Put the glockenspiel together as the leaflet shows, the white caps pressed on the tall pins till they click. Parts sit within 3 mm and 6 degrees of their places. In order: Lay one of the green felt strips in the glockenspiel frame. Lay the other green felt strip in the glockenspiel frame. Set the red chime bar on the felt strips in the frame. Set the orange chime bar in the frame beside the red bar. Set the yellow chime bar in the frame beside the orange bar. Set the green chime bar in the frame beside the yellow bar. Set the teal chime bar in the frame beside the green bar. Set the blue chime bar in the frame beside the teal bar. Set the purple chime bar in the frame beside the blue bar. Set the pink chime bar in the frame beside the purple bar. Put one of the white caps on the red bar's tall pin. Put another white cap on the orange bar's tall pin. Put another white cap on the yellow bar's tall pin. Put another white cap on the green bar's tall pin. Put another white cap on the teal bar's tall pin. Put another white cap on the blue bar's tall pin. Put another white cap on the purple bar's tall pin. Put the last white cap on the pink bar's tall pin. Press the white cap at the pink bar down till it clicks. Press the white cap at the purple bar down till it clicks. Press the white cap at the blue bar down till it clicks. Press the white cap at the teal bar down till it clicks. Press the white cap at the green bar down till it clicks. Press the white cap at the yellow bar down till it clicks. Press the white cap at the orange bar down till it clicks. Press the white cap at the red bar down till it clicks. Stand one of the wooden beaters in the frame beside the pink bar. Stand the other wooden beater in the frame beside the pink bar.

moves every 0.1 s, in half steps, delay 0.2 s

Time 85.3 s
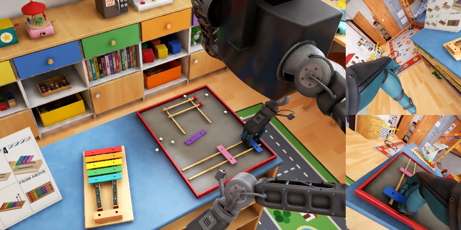C545 R590785499497600498413497451026t515526624i524567626m506567626r490540566e550711572 L521732361500600500586500550096t515512623i521394624m504394625r487393622e626653350

Rt501503499i499497499m500499499
Rt501508498i499496498m500498498r500500499
Rt502513496i499495498m500497498r500500497
R500492500i499494498m499496498
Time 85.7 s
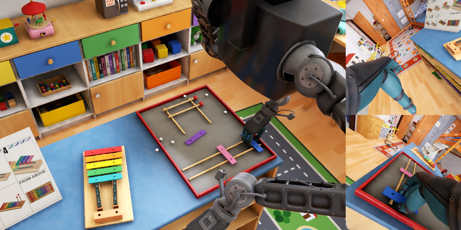C545 R590785498497600498413497451023t514526625i524564626m507565625r490540566e550711572 L521732361500600500586500550096t515512623i521394624m504394625r487393622e626653350

R496464499m499495499r500500497
R481444493500496500500i499493498r500500497
R448450479502488499500
R414468466502480499500r500500497e427502515
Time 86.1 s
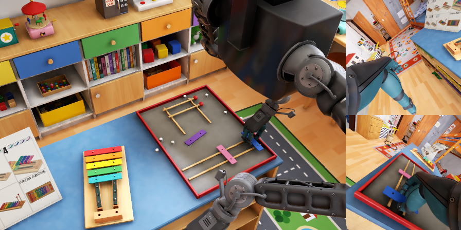C545 R589778498497600498413497450022t515528624i524564626m506565625r490540562e549710575 L521732361500600500586500550096t515512623i521394624m504394625r487393622e626653350

R395484458502474499500e412502509
R392492457503474497500r500501497e411498506
R392496457503474497500e414494503
R392496455502474499500e415492501
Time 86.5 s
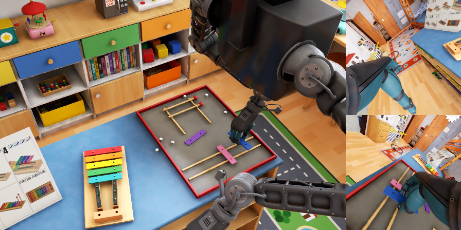C545 R572774492499600500421499438022t515528624i524564626m506565625r490540559e537710577 L521732361500600500586500550096t515512623i521394624m504394625r487393622e626653350

R392496455502474499500t501511497r500501498e416488497
R392496457503474497500e417484493
R392496457503474497500e417480491
R392496457503474497500e420478488
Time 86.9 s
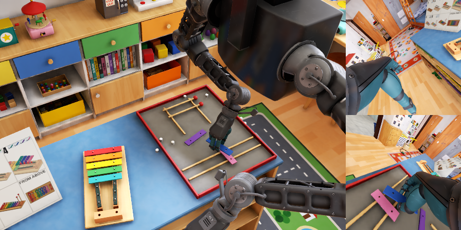C545 R550774483500600502434502425022t515528624i524564626m506565625r490542556e520708577 L521732361500600500586500550096t515512623i521394624m504394625r487393622e626653350

R392494457503474497500e421476484
R392494457503474497500e422472480
R392494457503474497500e425470477
R392496455503474497500e429468472
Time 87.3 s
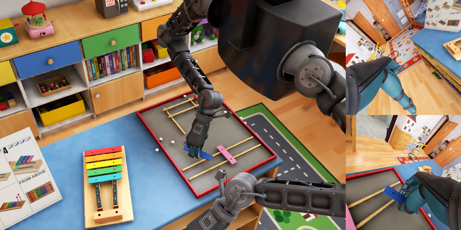C545 R525773473502600505452506413022t515528624i524564626m506565625r490542556e499702573 L521732361500600500586500550096t515512623i521394624m504394625r487393622e626653350

R393498458505474497500e432468468
R393496458503474497500e433466465
R393496458503476497500e436464461
R392494457503476497500
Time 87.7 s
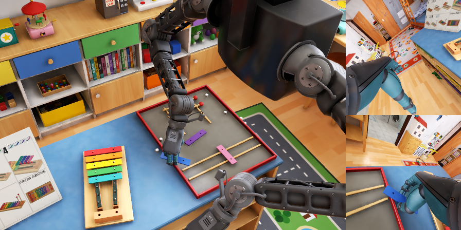C545 R506773465503600508467509406022t515528624i524564626m506565625r490542556e488697569 L521732361500600500586500550096t515512623i521394624m504394625r487393622e626653350

R394494456503474497500
R394496456503474497500
R393496458503474497500
R393494458503474497500
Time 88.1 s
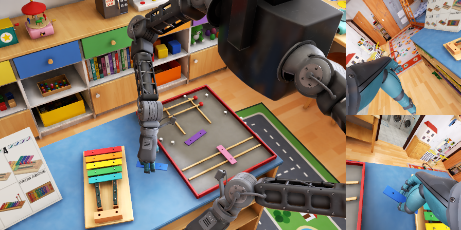C545 R484772456503599511485511402022t515528624i524564626m506565625r490542556e475690560 L521732361500600500586500550096t515512623i521394624m504394625r487393622e626653350

R393494458503474497500t500511498m500495498r500501500
R394496456503474497500
R397498459505474497500
R409502462502478499500
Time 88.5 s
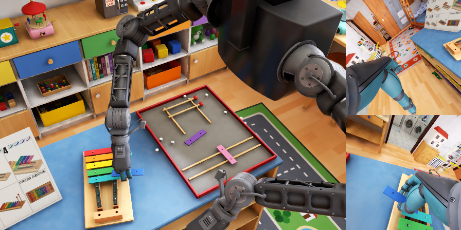C545 R459771446503599514506514401022t514527624i524564625m506564625r490543556e465682544 L521732361500600500586500550096t515512623i521394624m504394625r487393622e626653350

R437518472501484498500
R466532486500490500500
R488524497
hold
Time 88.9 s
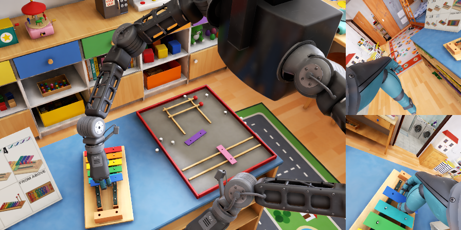C545 R445773440503599516518515403022t514527624i524564625m506564625r490543556e465683532 L521732361500600500586500550096t515512623i521394624m504394625r487393622e626653350

R498500501
hold
R501500498501502502500
R501502498502504507500
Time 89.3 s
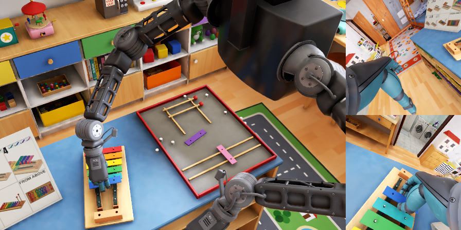C545 R444776440502599516519515403022t514527624i524564625m506564625r490543556e466685530 L521732361500600500586500550096t515512623i521394624m504394625r487393622e626653350

R501502496502506509500t502512497i499494499
R501504498
R501506498
R500510500
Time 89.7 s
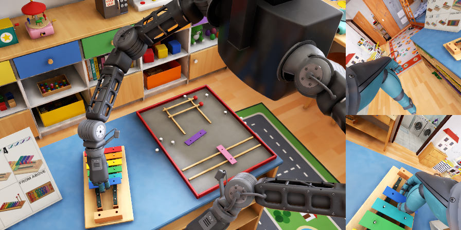C545 R444776440498599517515517403022t514527624i524564626m506564625r490543556e466684530 L521732361500600500586500550096t515512623i521394624m504394625r487393622e626653350

R500510500
R500510500
R500510500
R500510500
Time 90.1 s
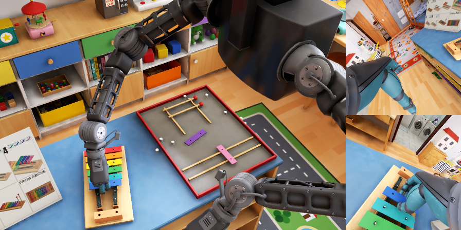C545 R444778440498599517515517403022t514528624i524564626m506564625r490543556e466685529 L521732361500600500586500550096t515512623i521394624m504394625r487393622e626653350

R500510500
R500500500
hold
hold
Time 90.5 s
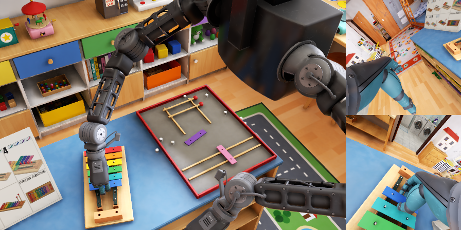C545 R444779440498599517515517403022t515527624i524563626m506564625r490543556e467686529 L521732361500600500586500550096t515512623i521394624m504394625r487393622e626653350

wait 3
Rt501510498i499495499m500497499
Rt500504499i500498499m500499499
R500498500t500499500i500501500m500501500
Rt500497500i500503500m500503500
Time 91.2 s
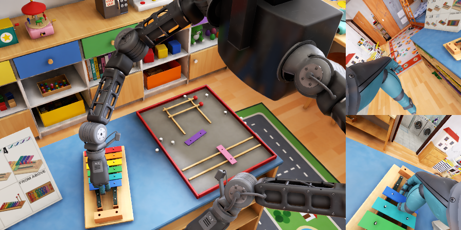C545 R444779440498599517515517403022t514527624i524564626m506564625r490543556e467686529 L521732361500600500586500550096t515512623i521394624m504394625r487393622e626653350

Rt500495500i500505500m500504500
Rt501493500i500509499m500507500r500499504
Rt501496500i500507499m500505500r500499505
Rt501499500i500504500r500499505
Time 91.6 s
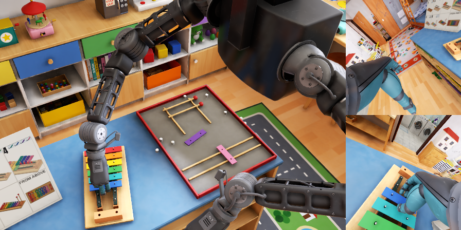C545 R444779440498599517515517403032t514522624i524569626m506569625r490543556e467686529 L521732361500600500586500550096t515512623i521394624m504394625r487393622e626653350

R500500500502500501500r500499505
R500496500i500499500r500499505
R500490500r500499504
R503472503
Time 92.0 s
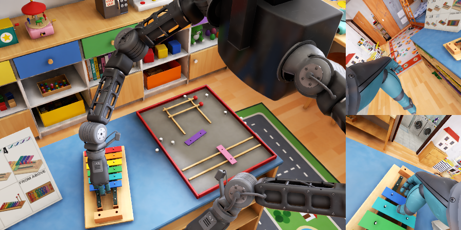C545 R444779440498598517515517403037t515521624i524573626m506572625r490541562e467685529 L521732361500600500586500550096t515512623i521394624m504394625r487393622e626653350

R509452507
R527444522498496499500
R551450539496490499500r500500501
R558464545497490497500
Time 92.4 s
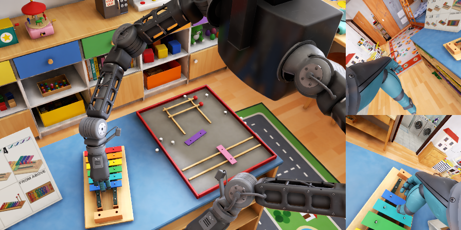C545 R446770441498599517516517403036t515521624i524572625m506572625r490541565e464682535 L521732361500600500586500550096t515512623i521394624m504394625r487393622e626653350

R547476538499492498500
R526488520
R510496507501498498500
R502500501
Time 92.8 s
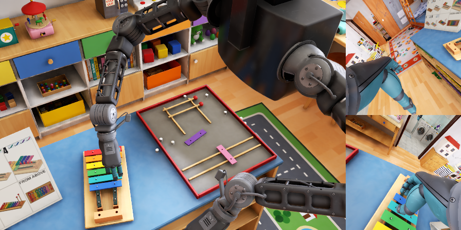C545 R455764449497599515522515404036t515521624i524572625m506572625r490541566e464679545 L521732361500600500586500550096t515512623i521394624m504394625r487393622e626653350

hold
hold
hold
Ri500501500
Rt500494501i499508502m499493497
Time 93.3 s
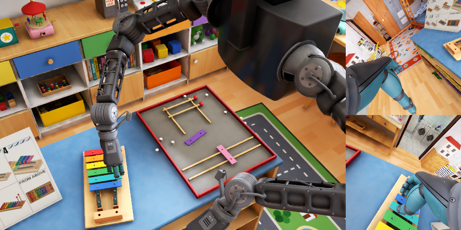C545 R456764449498599515522515404036t515521624i524572625m506572625r490541566e464679546 L521732361500600500586500550096t515512623i521394624m504394625r487393622e626653350

Rt499483502i496520502m499481483
Rt500474500i494526500m499473464
Rt500474498i493523497m501479455
Rt501482497i495515496
Rt500490498m501498487
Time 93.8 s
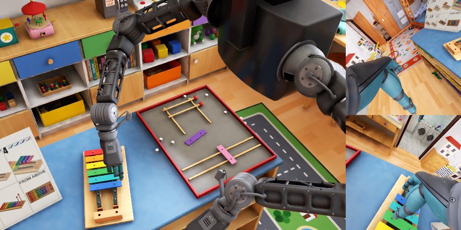C545 R456764449498599515522515404055t515502626i519595627m505548599r490541566e464679546 L521732361500600500586500550096t515512623i521394624m504394625r487393622e626653350

Rm500500495
hold
hold
hold
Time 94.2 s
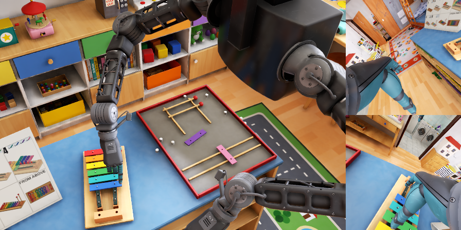C545 R456764449498599515522515404071t515488623i515606624m506543576r490541566e464679546 L521732361500600500586500550096t515512623i521394624m504394625r487393622e626653350

R503500503t500502501i500498501
R522504519498494499500t500516501i499483500e501494519
R546510538496490499500i499482499e506494539
R568514554496486499500i500486496e512496553
R580516562496484499500i501487483e516498561
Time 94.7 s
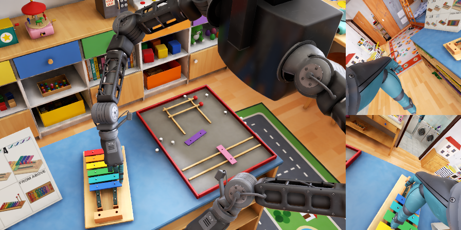C545 R459765451498599514525514404060t514494624i515595625m506543574r490541566e464678550 L521732361500600500586500550096t515512623i521394624m504394625r487393622e626653350

R584516565495482496500i501489485e518496561
R584516565495482496500i501490488e519494557
R584516565495484496500t501504494i501498496
R586516565497484497500t501510486i501496499
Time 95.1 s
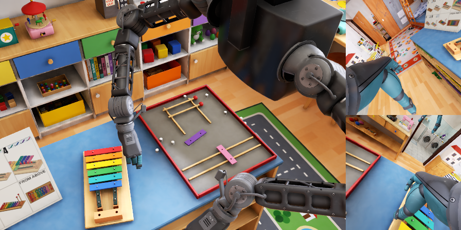C545 R475768464498599510535510407041t515504624i516577609m506543574r490541566e468677562 L521732361500600500586500550096t515512623i521394624m504394625r487393622e626653350

R583516567497482497500t500511483
R582516564494482498500t500509487
R584516565495482496500t500503498
R586516565497482497500t499500502i500497500m500500499r500500499
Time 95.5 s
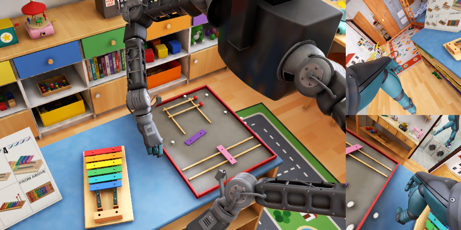C545 R490770476498600507545507411029t516514613i517573607m506543574r490541566e472677570 L521732361500600500586500550096t515512623i521394624m504394625r487393622e626653350

R583516567497482497500t501503499i500500501m500501500r500499500
R583516567495484496500t500501497i500501500m501500500
R583516567495484496500t500504497i500499499m500500498r500500498
R582518564494484498500t500502499i499501500m500500501r500501500
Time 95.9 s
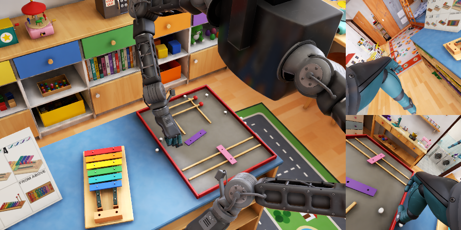C545 R507773489499600504556503417025t516517609i517571607m506544574r490540566e477675579 L521732361500600500586500550096t515512623i521394624m504394625r487393622e626653350

R575522558496484499500m500500501
R566528552497486497500i500501501r500500501
R545536533499490498500e503512497
R522540519
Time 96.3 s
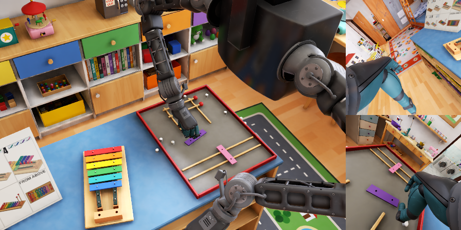C545 R524777502500600500565500424022t516521607i517572608m506544574r490541566e482674586 L521732361500600500586500550096t515512623i521394624m504394625r487393622e626653350

R507528504500498500500
hold
hold
hold
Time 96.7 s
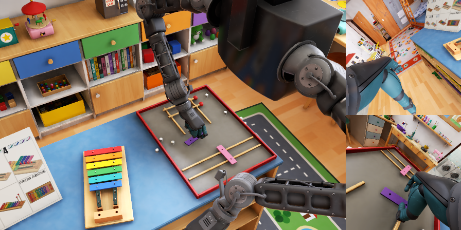C545 R530784507501600499569498427022t516521607i517572608m507544574r490540566e483677584 L521732361500600500586500550096t515512623i521394624m504394625r487393622e626653350

hold
hold
R499514502500502500500
R501528502
R504530501500502500500
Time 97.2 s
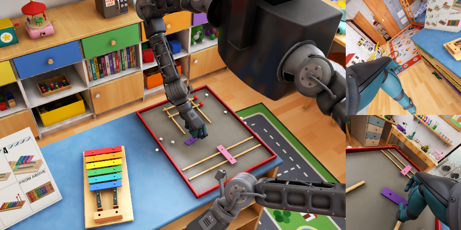C545 R530784507501600499569498427022t516521607i517572608m507544574r490540566e483678584 L521732361500600500586500550096t515512623i521394624m504394625r487393622e626653350

R502522499
R500516500
R498512499
R499508502
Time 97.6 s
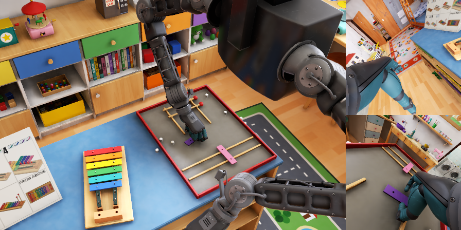C545 R531790507501600499568498427022t516521607i517572608m507544574r490540566e483681582 L521732361500600500586500550096t515512623i521394624m504394625r487393622e626653350

hold
hold
Rt501505500i500495500
hold
hold
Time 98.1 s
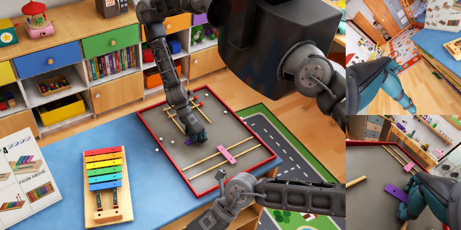C545 R531791507501600499568498427022t516521606i517572608m507544574r490540566e483681582 L521732361500600500586500550096t515512623i521394624m504394625r487393622e626653350

R500502500i500495500
R500502500t500502500
Rt500497500i501495500
Ri501495500
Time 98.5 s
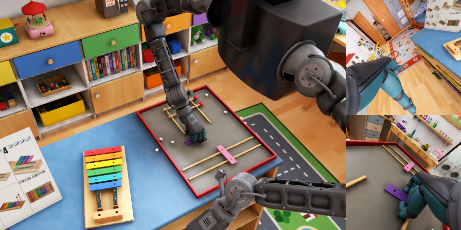C545 R531791507501600499568498427014t517526606i517566607m507544574r490540566e483681582 L521732361500600500586500550096t515512623i521394624m504394625r487393622e626653350

Rt500501500i500499500m500500499
Rt500506499i500497498m500500497r500500498
Rt501510498i501494497r500500497
R500504500m500500497
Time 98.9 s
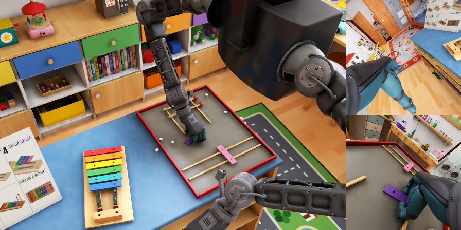C545 R531791507501600499568498426014t517524606i518562607m507544574r490540566e483681582 L521732361500600500586500550096t515512623i521394624m504394625r487393622e626653350

Rt501509497i502490496m500500497r500500497
R502502499m500500497r500500497
Rm500500497
Rm500500497r500500497
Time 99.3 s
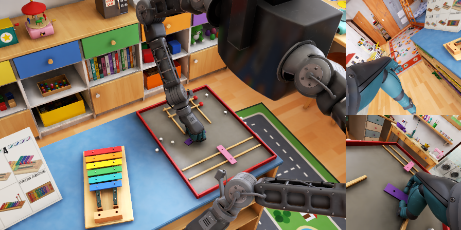C545 R530791507501600499568498427012t517527606i518564608m507544570r490541562e483681582 L521732361500600500586500550096t515512623i521394624m504394625r487393622e626653350

hold
Rm500500497r500501497
R502502499
R502498499m500500497r500501498
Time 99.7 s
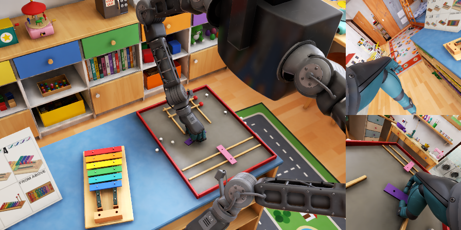C545 R530791507501600499568498427011t517528607i518564608m507544567r490541559e483681582 L521732361500600500586500550096t515512623i521394624m504394625r487393622e626653350

R501482498
R497460497
R478450483500504500500m500501499r500501499
R453456460500510500500
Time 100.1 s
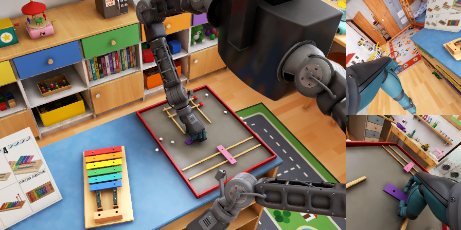C545 R531789507501600499568498427011t518528607i518564608m507544564r490542557e483680582 L521732361500600500586500550096t515512623i521394624m504394625r487393622e626653350

R432468439500514500500
R420480430498514499500
R418490429500514500500
R419492427500516500500
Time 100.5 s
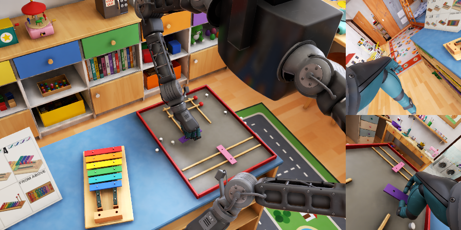C545 R522781500501600499563498423012t518528607i518564608m507545563r490543556e481676583 L521732361500600500586500550096t515512623i521394624m504394625r487393622e626653350

R419492427500516500500
R416492429498514499500
R416492429499514502500
R418492429499516502500
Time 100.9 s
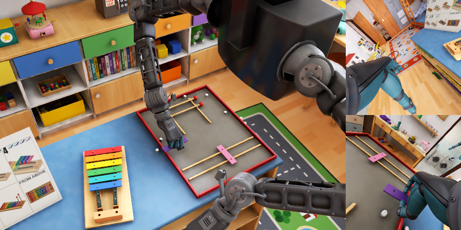C545 R506779485501600499555498416012t518528607i518564608m507545563r490543556e476678575 L521732361500600500586500550096t515512623i521394624m504394625r487393622e626653350

R419492427500516500500e477508450
R418492429500516500500e477506448
R417490427499514502500e480508445
R418492429499514502500e484510446
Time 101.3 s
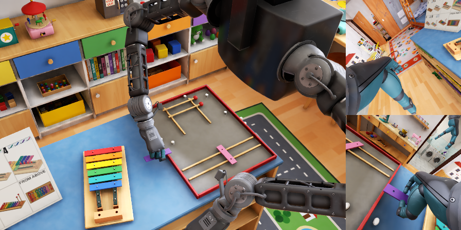C545 R489778470501600499545498411012t518528607i518564608m507545563r490543556e471680566 L521732361500600500586500550096t515512623i521394624m504394625r487393622e626653350

R418492429500516500500e485510442
R416492429500516500500e488510439
R417490427498516499500e491510435
R418492429499514502500e492510431
